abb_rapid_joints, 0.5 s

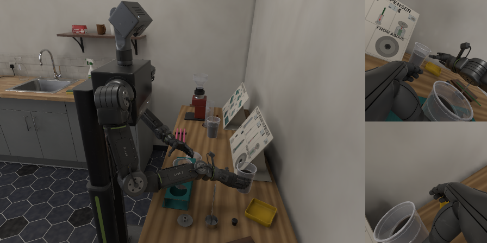R joints 8 15 -36 88 -41 -27 138, 565 -50 132, 60 71 -38, 76 -65 0, 81, tips 13 -21 98, 18 100 99, 4 100 100, -11 100 96, -24 97 79. L joints -33 36 -29 119 5 2 83, 286 56 138, 16 -93 -33, -99 -17 -1, 81, tips 13 19 98, 17 -98 99, 3 -99 100, -11 -99 97, -23 -95 81. Torso joints 927. Base. Camera 385 -924 808, -9 90 -43, 99 11 2
T_ROB_R: MoveAbsJ [8.5,14.6,-36.2,88.1,-40.8,-27.1,138.1], vmax, fine, tool0;
T_ROB_R: g_MoveTo 80.6;
T_ROB_R: Set_thumb [12.6,-20.5,97.5];
T_ROB_R: Set_index [17.9,99.5,98.5];
T_ROB_R: Set_middle [3.5,100.0,99.6];
T_ROB_R: Set_ring [-10.5,100.1,96.0];
T_ROB_R: Set_little [-23.9,97.0,78.8];
T_ROB_L: MoveAbsJ [-32.7,36.2,-29.1,119.0,4.6,2.2,83.2], vmax, fine, tool0;
T_ROB_L: g_MoveTo 80.6;
T_ROB_L: Set_thumb [12.5,19.5,98.0];
T_ROB_L: Set_index [17.4,-98.4,99.1];
T_ROB_L: Set_middle [3.2,-98.6,99.9];
T_ROB_L: Set_ring [-10.7,-98.7,97.3];
T_ROB_L: Set_little [-23.4,-94.9,80.6];
Set_torso [927.3];
Set_base [0.0,0.0,0.0];

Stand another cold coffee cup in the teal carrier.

T_ROB_R: MoveAbsJ [14.3,2.4,-32.5,69.0,-56.0,-19.6,146.5], vmax, fine, tool0;
T_ROB_R: Set_thumb [12.6,-21.1,98.2];
T_ROB_R: Set_middle [3.5,99.9,99.6];
T_ROB_R: Set_ring [-10.5,100.0,96.1];
T_ROB_R: Set_little [-24.4,97.9,78.0];
T_ROB_L: Set_thumb [12.2,20.3,97.8];
T_ROB_L: Set_index [17.5,-98.4,99.1];
T_ROB_L: Set_middle [3.2,-98.5,99.9];
T_ROB_L: Set_ring [-10.6,-97.9,97.8];
T_ROB_L: Set_little [-24.1,-96.4,79.8];
Set_base [-0.2,-0.1,0.0];
